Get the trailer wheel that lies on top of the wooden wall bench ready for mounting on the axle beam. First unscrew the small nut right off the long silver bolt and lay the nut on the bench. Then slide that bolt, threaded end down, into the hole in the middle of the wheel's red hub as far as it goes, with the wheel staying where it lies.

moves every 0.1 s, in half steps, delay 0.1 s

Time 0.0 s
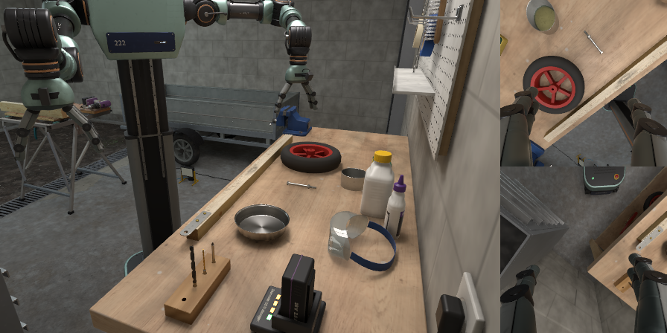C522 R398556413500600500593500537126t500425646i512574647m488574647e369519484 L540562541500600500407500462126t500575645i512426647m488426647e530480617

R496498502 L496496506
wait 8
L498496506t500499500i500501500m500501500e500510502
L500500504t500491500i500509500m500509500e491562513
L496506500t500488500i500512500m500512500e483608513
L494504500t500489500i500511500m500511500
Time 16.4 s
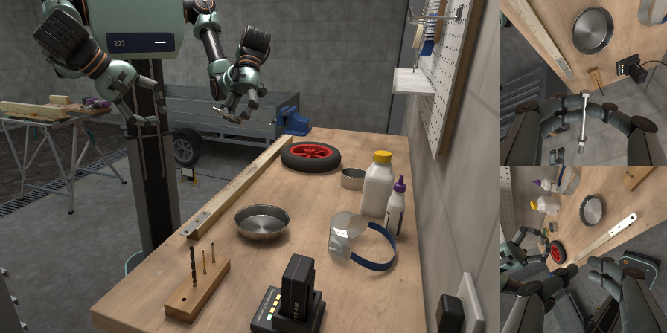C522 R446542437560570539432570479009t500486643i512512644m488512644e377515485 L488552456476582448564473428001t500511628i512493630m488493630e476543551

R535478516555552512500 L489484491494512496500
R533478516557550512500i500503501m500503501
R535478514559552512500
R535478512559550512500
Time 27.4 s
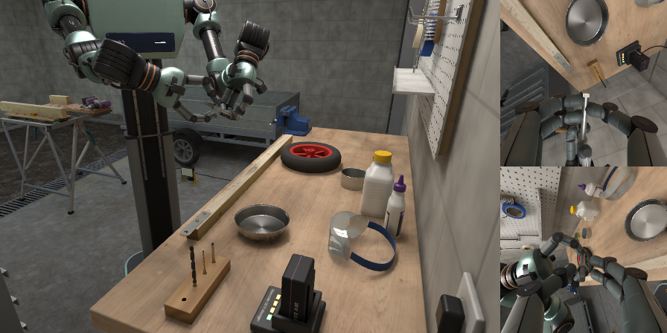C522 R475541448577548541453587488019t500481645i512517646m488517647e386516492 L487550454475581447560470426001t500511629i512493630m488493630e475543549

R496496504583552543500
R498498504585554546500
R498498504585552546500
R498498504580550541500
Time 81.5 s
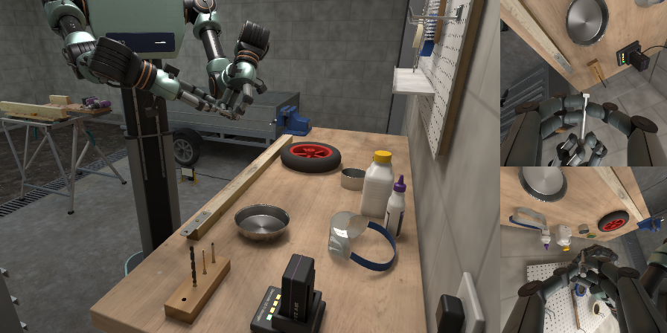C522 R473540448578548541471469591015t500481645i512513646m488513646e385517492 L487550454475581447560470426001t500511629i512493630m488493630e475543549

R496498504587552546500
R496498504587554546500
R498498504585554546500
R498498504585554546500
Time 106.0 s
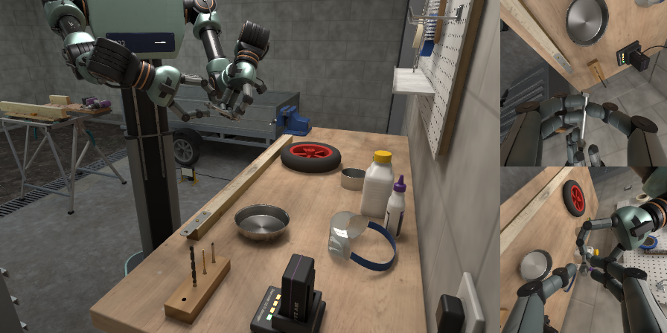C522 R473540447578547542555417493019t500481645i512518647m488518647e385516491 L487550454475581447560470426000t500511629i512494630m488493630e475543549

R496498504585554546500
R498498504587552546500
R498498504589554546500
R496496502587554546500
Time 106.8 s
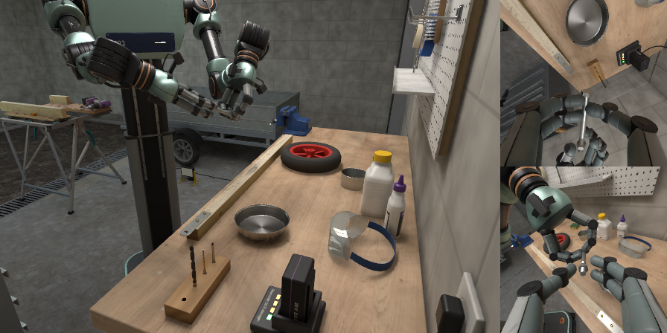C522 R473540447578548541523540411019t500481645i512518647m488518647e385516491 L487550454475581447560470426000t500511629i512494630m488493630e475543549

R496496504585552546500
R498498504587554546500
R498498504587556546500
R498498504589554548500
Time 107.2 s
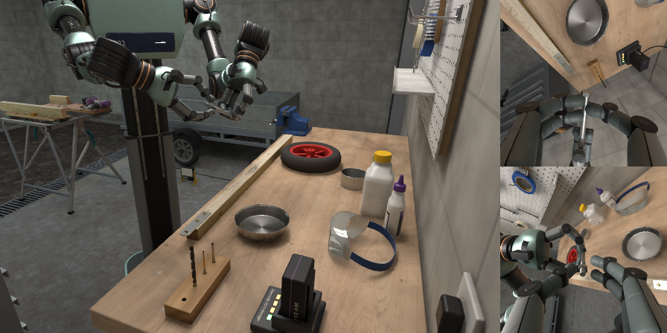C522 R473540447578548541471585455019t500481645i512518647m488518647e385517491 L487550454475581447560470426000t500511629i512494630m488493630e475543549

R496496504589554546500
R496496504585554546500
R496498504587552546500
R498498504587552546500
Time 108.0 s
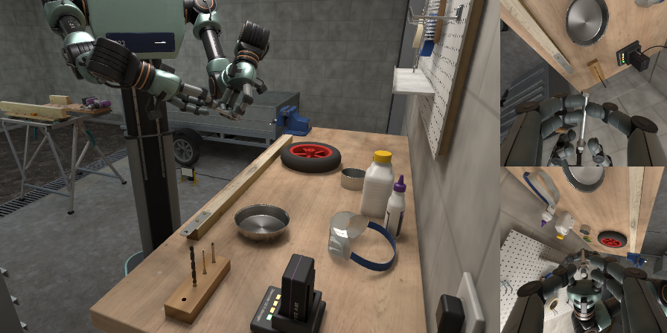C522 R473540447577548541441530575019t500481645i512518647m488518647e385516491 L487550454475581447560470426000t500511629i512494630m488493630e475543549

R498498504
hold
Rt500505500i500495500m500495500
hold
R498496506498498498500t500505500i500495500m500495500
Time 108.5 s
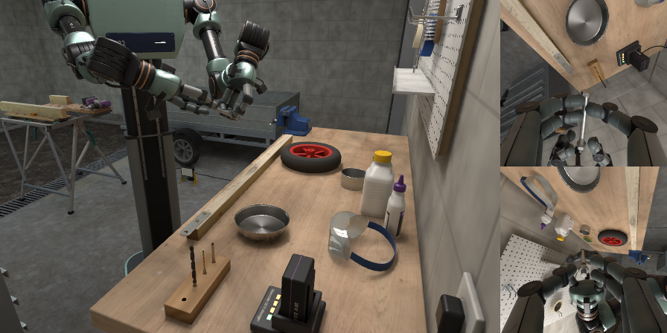C522 R473540447577548541441529575015t500483645i512516647m488516647e385516491 L487550454475581447560470426000t500511629i512494630m488493630e475543549

Rt500505500i500495500m500495500
R498496504498498498500t500499500i500495500m500495500
Rt500499500i500495500m500495500
R496498504498500500500i500494500m500495500
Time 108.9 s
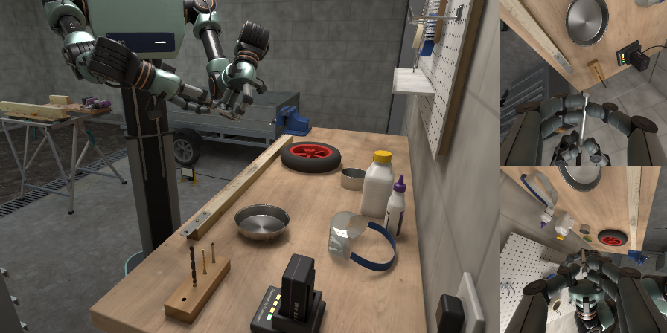C522 R473540447577548542441531574007t500486646i512510647m488510647e385516491 L487550455475581447560470426000t500511629i512494630m488493630e475543549

R496498504496498500500i500494500m500495500
R498496504494498498500t500505498i500497498m500498498
R498496504492496495500t500510496i500496497m500496497
R498498504477484486500t500513495i500494496m500495497
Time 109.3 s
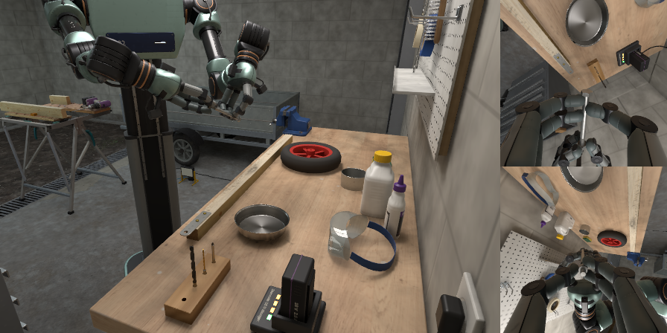C522 R473540447577548541440534572004t500485646i512506647m488506646e385516491 L487550454475581447560470426000t500511629i512494630m488493630e475543549

R496498504446466470500
R496498504421452457500t500510496i500493497m500495498
R496498504413446454500m500494498
R496496504413446454500
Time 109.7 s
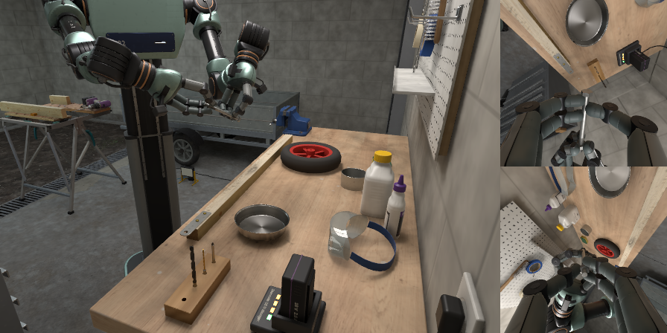C522 R473540447577548542439573530001t500488645i512507646m488506646e385516491 L487550454475581447560470426000t500511629i512494630m488493630e475543549

R496496504413446454500
R496498504413446452500
R496496504413446452500
R496498502413446454500
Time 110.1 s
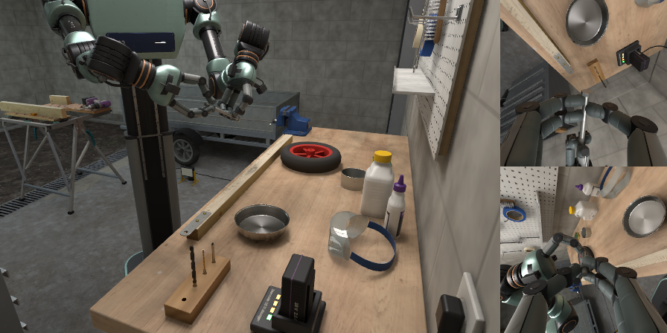C522 R473540448577548542472585455001t500488645i512507646m488506646e385516491 L487550454475581447560470426000t500511629i512494630m488493630e475543549

R496498502415446454500
R496496504415446452500
R496496504413446452500
R496498504413446454500
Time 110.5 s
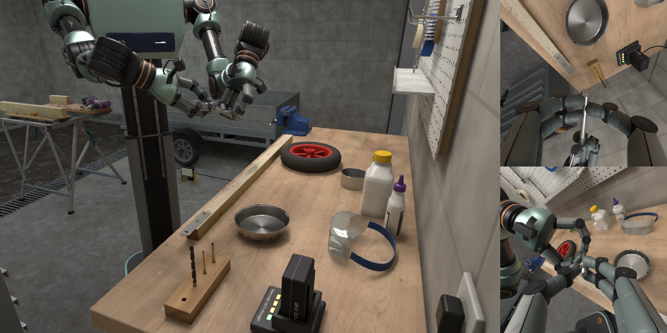C522 R473540447577548542524539411001t500488645i512507646m488506646e385516491 L487550454475581447560470426000t500511629i512494630m488493630e475543549

R496496504415448454500
R498496504413446452500
R498496504411446452500
R496496504415446454500
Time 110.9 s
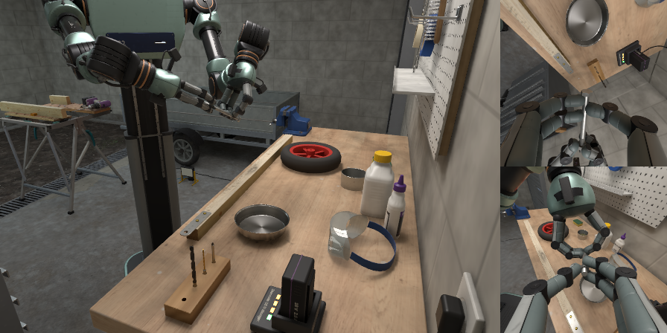C522 R473540447577548541560466428001t500488645i512507646m488506646e385517491 L487550454475581447560470426000t500511629i512494630m488493630e475543549

R496498504413446454500
R496498504413446454500
R496498504413446454500
R496496504413444452500
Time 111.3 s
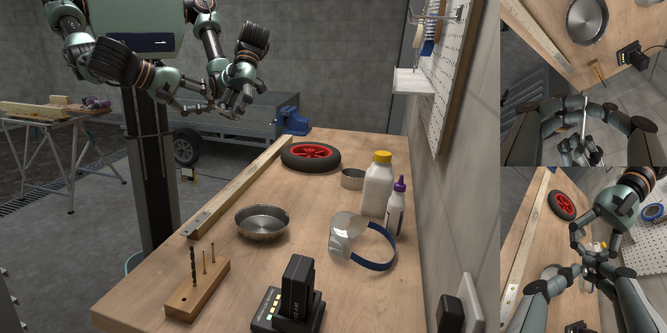C522 R473540447577548541555417493001t500488645i512507646m488506646e385517492 L487550455475581447560470426000t500511629i512494630m488493630e475543549

R496496504413446452500
R496498504413446454500
R496498504411446454500
R496496504411446452500
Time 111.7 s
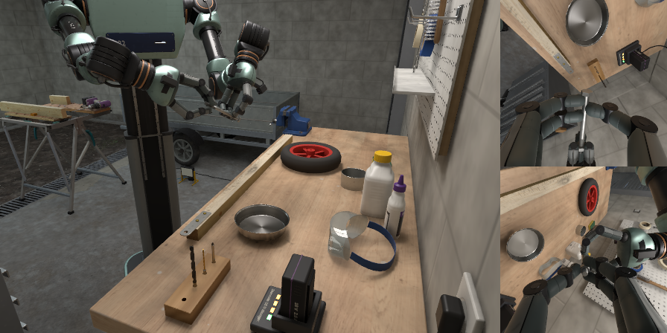C522 R473540447577548541513424564001t500488645i512507646m488506646e385517492 L487550455475581447560470426000t500511629i512494630m488493630e475543549

R496498504411446452500
R496498502411444454500
R496498502420450459500
R496498504451470475500 Lt500486491i500510494m500514490
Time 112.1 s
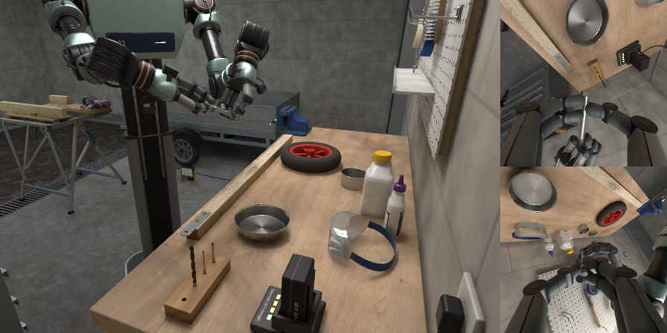C522 R473540447577548542462483591001t500488645i512507646m488506646e385516491 L487550455475581447560470426000t500511629i512494630m488493630e475543549

R496496504483490491500
hold
hold
Rt500506498i500495498m500496499
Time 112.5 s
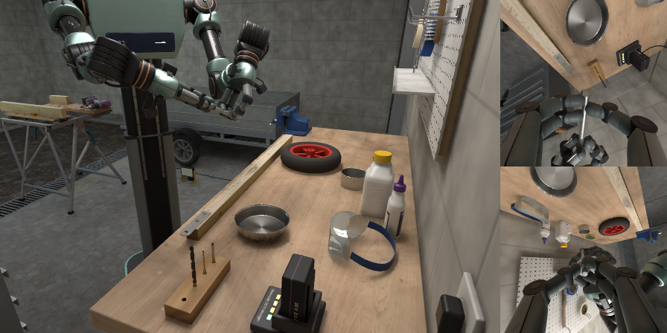C522 R473540447577548541454499589001t500488645i512507646m488506646e385516491 L487550455475581447560470426000t500511629i512494630m488493630e475543549

R496498504502502500500t500502499i500498499m500499499
R496498504504502502500t500499500i500501500m500501500
R496498504504502502500t500498500i500503500m500502500
R498498502508506505500t500497500i500504500m500504500
R498498504517512509500t500496500i500506500m500506500
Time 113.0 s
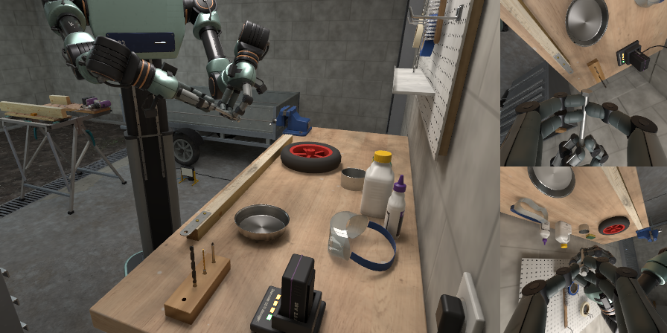C522 R473540447577548541455495589005t500485645i512508646m488507646e385517491 L487550454475581447560470426000t500511629i512494630m488493630e475543549

R496498504545526523500t500494500i500509500m500511500
R496498504572544537500i500507500
R498496504585552546500t500498500m500506501
R498496504585552546500t500501500
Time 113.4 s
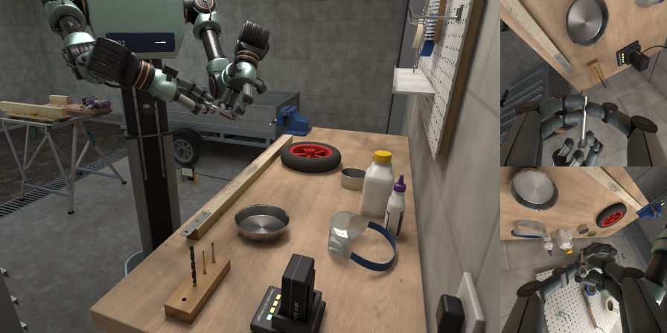C522 R472540447578548541483453586020t500480645i512516646m488517646e385517491 L487550454475581447560470426000t500511629i512494630m488493630e475543549

R498496504587554546500
R498498504589556548500
R498498504589554548500
R496498504589554546500
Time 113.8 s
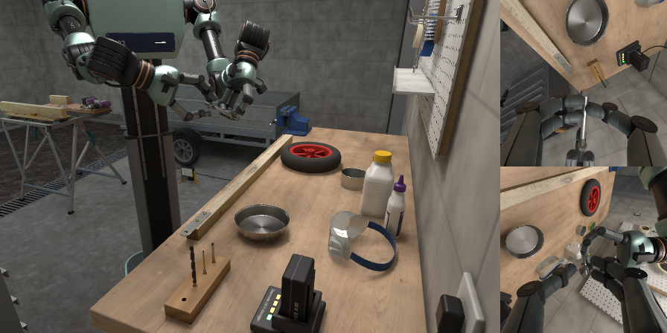C522 R473540447577548541535413535020t500481645i512517646m488518647e385516491 L487550454475581447560470426000t500511629i512494630m488493630e475543549

R496498504587554546500
R496498504587554548500
R498496504587554546500
R498496504589556546500
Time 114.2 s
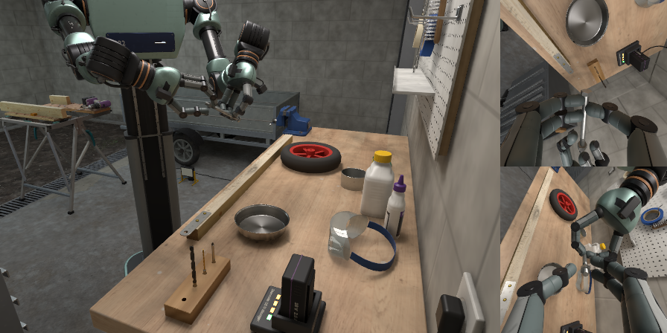C522 R472540447577548541563433461020t500481645i512517646m488518647e385517491 L487550454475581447560470426000t500511629i512494630m488493630e475543549

R498498504587554546500
R498498504587554548500
R498496504587554548500
R496496504587554546500
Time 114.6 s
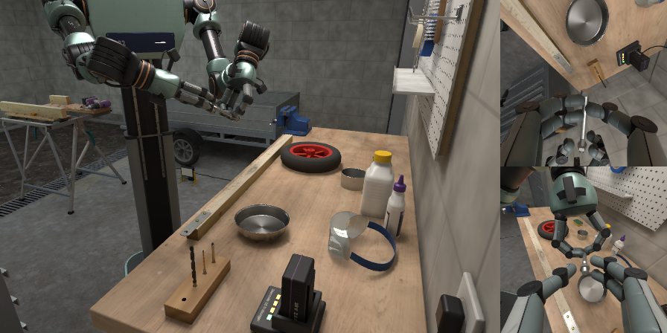C522 R473540447577548541548499412020t500481645i512517646m488518647e385516491 L487550454475581447560470426000t500511629i512494630m488493630e475543549

R496498504589554546500
R496498502589554546500
R498496502587554546500
R498496504585554548500
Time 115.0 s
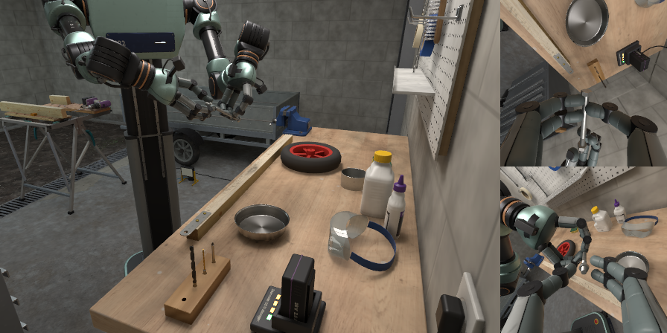C522 R473540447577548542500566425020t500481645i512517646m488518647e385516491 L487550454475581447560470426000t500511629i512494630m488493630e475543549

R498498504585554546500
R498498504587556546500
R496498504587554546500
R496498504589554548500
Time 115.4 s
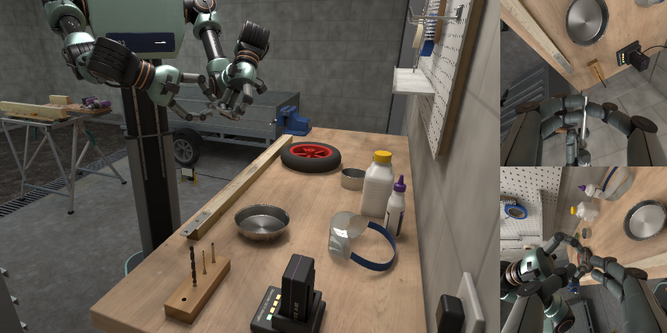C522 R473540447578548541453587488020t500481645i512517646m488518647e385517491 L487550454475581447560470426000t500511629i512494630m488493630e475543549

R496498504587554546500
R498496504585554546500
R498498504587552546500
R498498504562536532500
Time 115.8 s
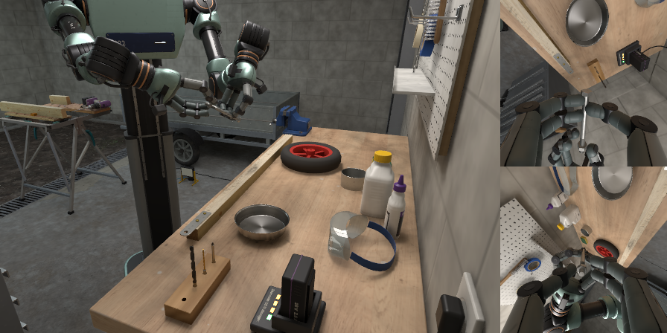C522 R473540447577548541437549560020t500481645i512517646m488518647e385516491 L487550454475581447560470426000t500511629i512494630m488493630e475543549

R496498504525516514500
hold
R498496504500500500500
hold
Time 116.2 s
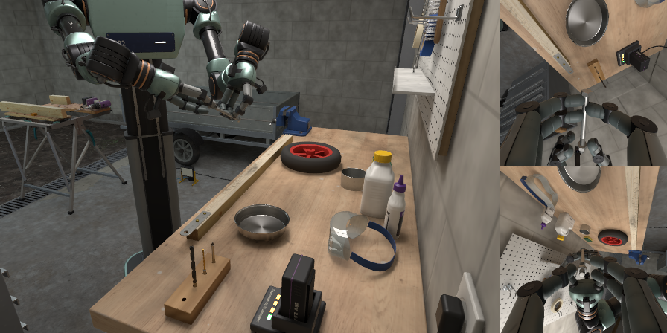C522 R472540447577548541441530575020t500481645i512517646m488518647e385516491 L487550454475581447560470426000t500511629i512494630m488493630e475543549

Rt500502500i500499500m500498500
Rt500505500i500496500m500494500
R498496504498500498500
R498496502496498498500t500505500i500496500m500494500
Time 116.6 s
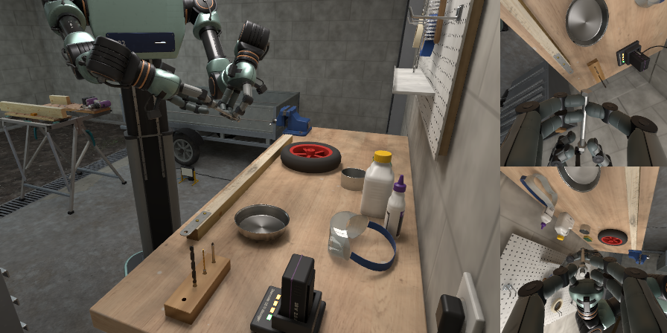C522 R473540447577548541441530575015t500484646i512516646m488515647e385517491 L487550454475581447560470426000t500511629i512494630m488493630e475543549

R498496504t500499500i500496500m500494500
Ri500496501m500494500
R496496504498498500500i500496501m500494500
R496496504496498498500i500495500m500495500
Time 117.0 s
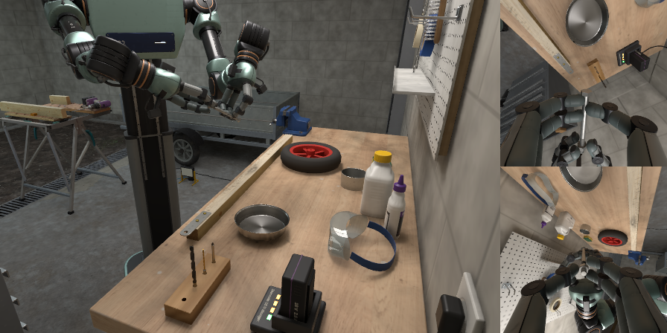C522 R473539447577548542441531574009t500484646i512511647m488509647e385516491 L487550454475581447560470426000t500511629i512494630m488493630e475543549

Ri500494500
R498498504496498498500t500504499i500497499m500497499
R498498502490494495500t500508497i500495497m500495497
R498498502467480482500t500509497i500495497m500494497
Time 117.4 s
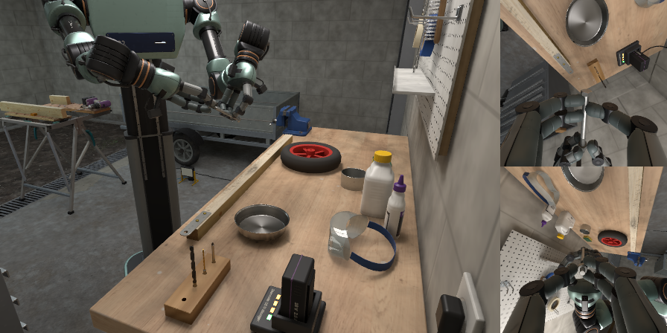C522 R473539447577548542440535572005t500484645i512507647m488505647e385516491 L487550454475581447560470426000t500511629i512494630m488494630e475543549

R498498504436460466500i500494497
R496498504419450457500t500507498
R496496504413446452500t500508497i500493497m500494498
R496496504411446452500t500509496i500492496m500493497
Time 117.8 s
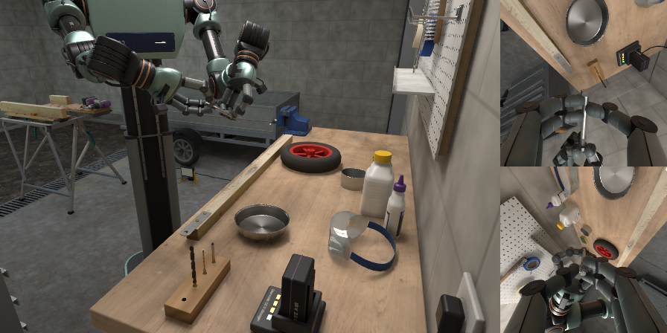C522 R473539447577548542440576525002t500486645i512507646m488503646e385516491 L487550454475581447560470426000t500511629i512494630m488493630e475543549

R496496504411446452500
R496498504413446454500t500509496i500492497
R496498502413448454500
R498496502415448454500
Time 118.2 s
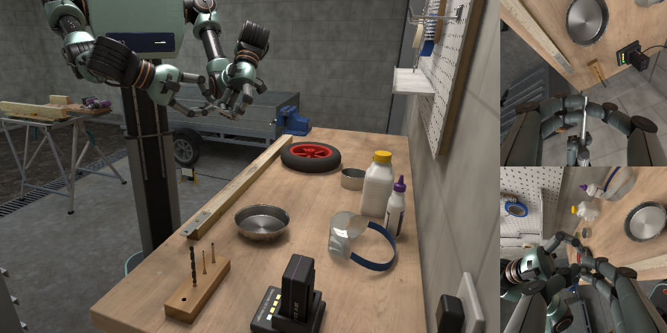C522 R473539447577548542475583450001t500487645i512507646m488503646e385516491 L487550454475581447560470426000t500511629i512494630m488493630e475543549

R498496504413446452500
R496496504413446452500
R496498504413446454500
R496496504411446454500
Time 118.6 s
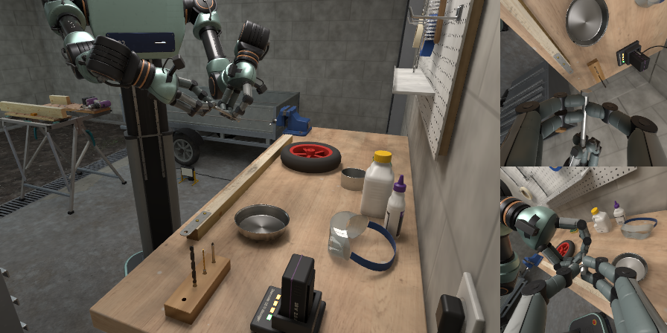C522 R473539447577548541528533410001t500487645i512507646m488503646e385516491 L487550454475581447560470426000t500511629i512494630m488494630e475543549

R496496504413446454500
R496498504413446452500
R496496504413446452500
R496496504415446454500
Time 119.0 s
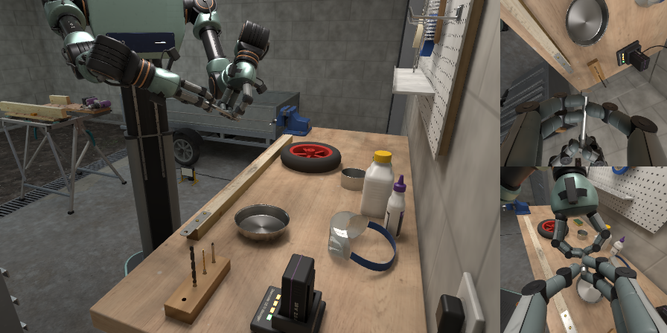C522 R473539447578548541561460432001t500487645i512507646m488503646e385516491 L487550455475581447560470426000t500511629i512494630m488493630e475543549

R498498504415446454500
R496498504411446454500
R496498504413448454500
R496496504413446454500
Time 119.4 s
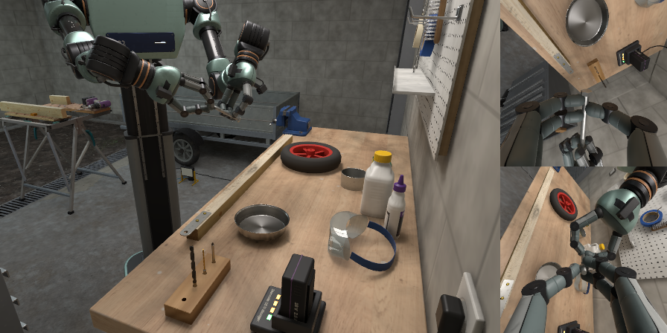C522 R473539447577548541553415501001t500487645i512507646m488503646e385516491 L487550454475581447560470426000t500511629i512494630m488493630e475543549

R496496504415446454500
R496498504413446454500
R496498502413446454500
R496498504413446454500
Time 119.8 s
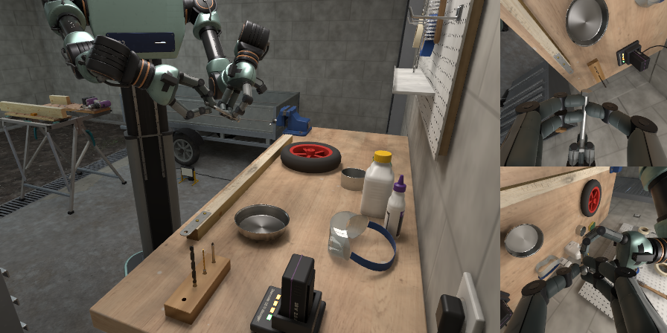C522 R473539447577548541509427568001t500487645i512507646m488503646e385516491 L487550455475581447560470426000t500511629i512494630m488493630e475543549

R496496504411446452500
R496498504411446452500
R496498504428456461500
R496498504465478482500
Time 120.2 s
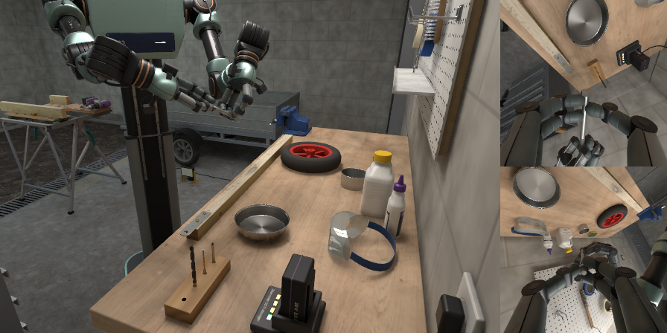C522 R473539447577548541459488590001t500487645i512506646m488503646e385516491 L487550454475581447560470426000t500511629i512494630m488493630e475543549

R498498502490494495500t500507497m500496498
R498496502t500506498i500494497m500497499
R496496504 Li500511493m500513490
hold
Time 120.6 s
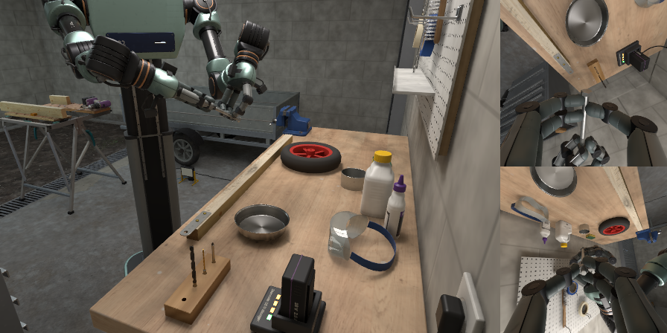C522 R473539447577548542453498589001t500486645i512506646m488503646e385516491 L487550454475581447560470426000t500511629i512494630m488493630e475543549

Rm500496498
Rt500504499i500497499m500498499
Rt500501500i500499500m500499500
R498498504502502500500t500499500i500501500m500502500
R498498504504502502500t500497500i500503500m500503500
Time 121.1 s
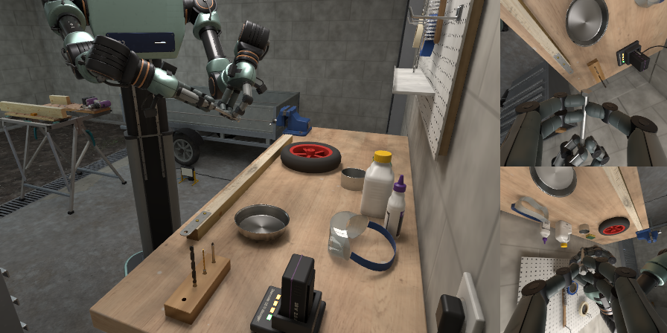C522 R472539447577548541454498589003t500485646i512507647m488504646e385516491 L487550454475581447560470426000t500511629i512494630m488493630e475543549

R498498504506502502500t500496500i500504500m500504500
R496496504510506505500t500493500i500510500m500511500
R496498504527518514500t500495500m500515500
R498498504556536530500t500499500m500511500
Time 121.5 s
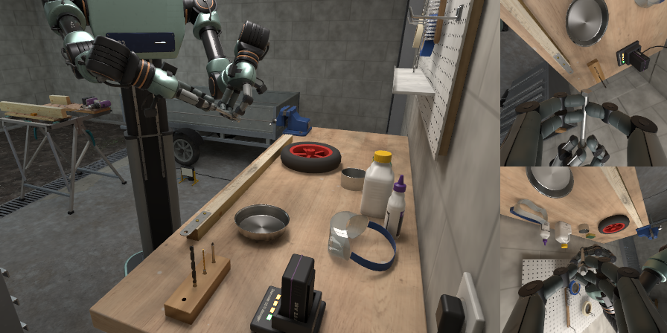C522 R472539447577548542458489590015t500480646i512513646m488510646e385516491 L487550454475581447560470426000t500511629i512494630m488493630e475543549

R498496504578548541500t500502500m500505500
R498496504585552546500
R498498504585552546500
R496498504589554548500
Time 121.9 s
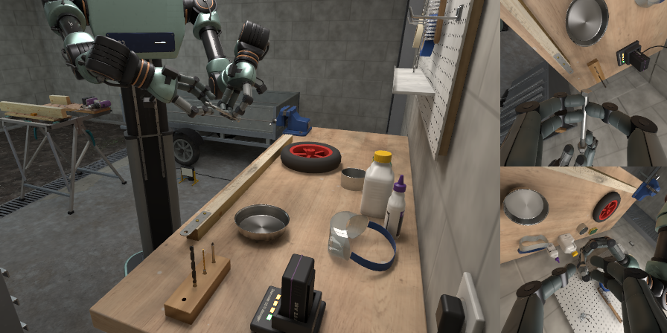C522 R473539447578548541501434575020t500481645i512518647m488518646e385516491 L487550454475581447560470426000t500511629i512494630m488493630e475543549

R496498504587554548500
R496496502587554546500
R498496504587554546500
R498498504587554546500
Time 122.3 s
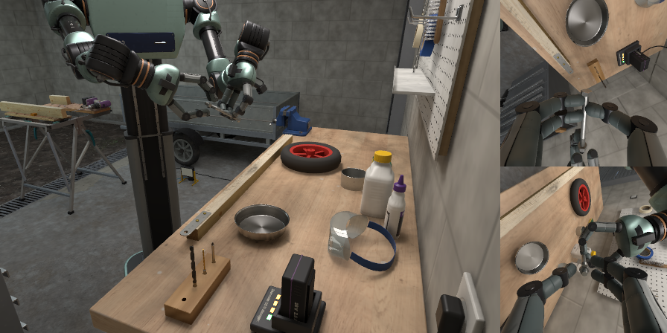C522 R472539447577548541549413509020t500481645i512518647m488518646e385516491 L487550454475581447560470426000t500511629i512494630m488493630e475543549

R498498504587554546500
R498498504587554546500
R496496504587554548500
R496496504587554548500
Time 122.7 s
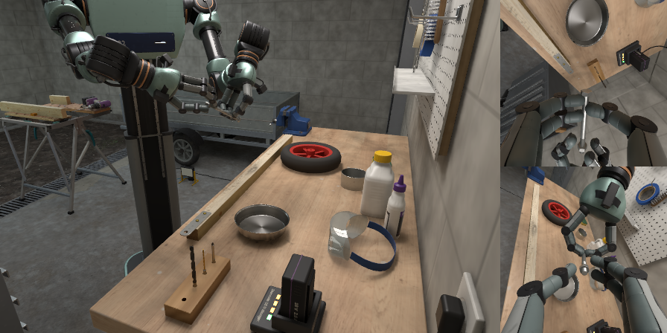C522 R473539447577548542563452438020t500481645i512518647m488518646e385516491 L487550454475581447560470426000t500511629i512494630m488493630e475543549

R498496504587556548500
R498498504585554546500
R498498504587554546500
R496498504587554546500
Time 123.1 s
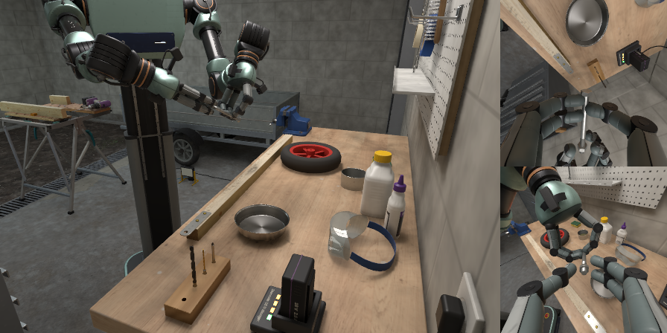C522 R473539447577549542533525409020t500481645i512518647m488518646e385516491 L487550455475581447560470426000t500511629i512494630m488493630e475543549

R496496504585554546500
R496498504587554546500
R498498504587554546500
R498498502585554546500
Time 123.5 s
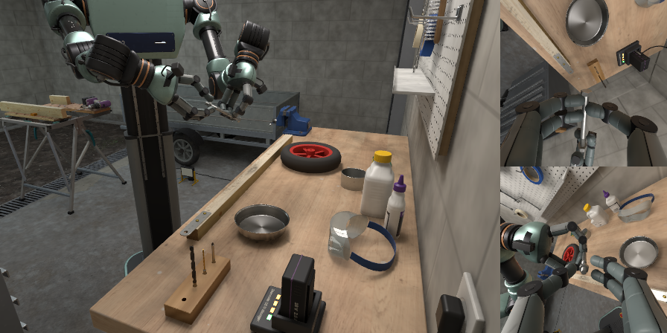C522 R472539447577548542482580443020t500481645i512518647m488518646e385516491 L487550454475581447560470426000t500511629i512494630m488493630e475543549

R498496504585554546500
R498496504587554546500
R496498504585552546500
R496498504587554548500
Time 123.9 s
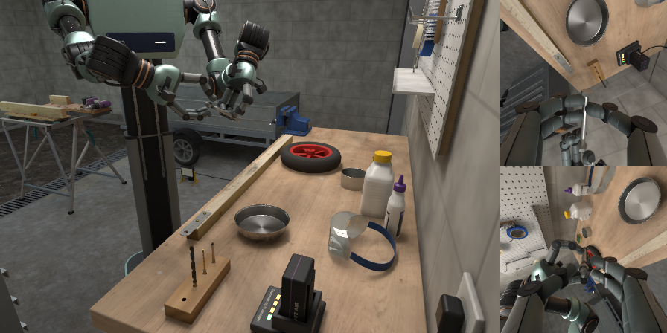C522 R473539447577548542443581514020t500481645i512518647m488518646e385516491 L487550454475581447560470426000t500511629i512494630m488493630e475543549

R496498504589554548500
R498498504580550541500
R498496504547530525500
hold
